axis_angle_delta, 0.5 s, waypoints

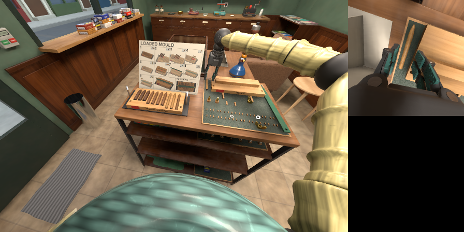R 898 -138 77, 0 8 -100, -6 -100 -8, 42. Camera 129 10 493, 66 9 -74, 13 -99 0

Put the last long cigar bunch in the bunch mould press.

position: -0.1 0.4 -2.0; rotation: -0.09 -0.79 -0.61 0.1; gripper: 2.4
